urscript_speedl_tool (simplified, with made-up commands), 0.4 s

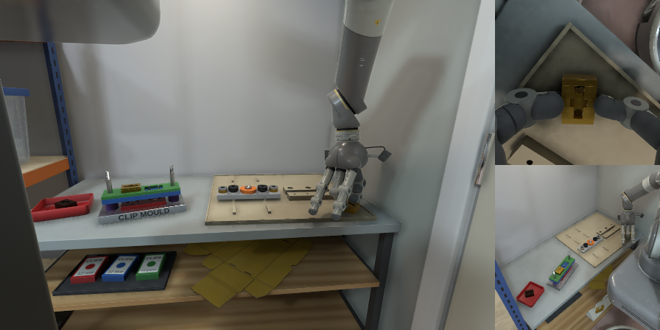R 278 270 620, 7 99 -13, -74 -3 -67, 27, tips 0 -25 159, 30 124 157, 0 25 161, -30 125 157. Camera 292, 0 25 97, 100 -1 0

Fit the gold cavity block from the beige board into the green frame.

speedl(in_tool([0.000, 0.000, 0.000, 0.00, 0.00, 0.00]), a=5)
rq_move(239)
set_thumb([0.000, 0.024, -0.024])
set_index([0.000, -0.017, 0.014])
set_middle([0.000, -0.053, -0.040])
set_ring([0.000, -0.019, 0.017])
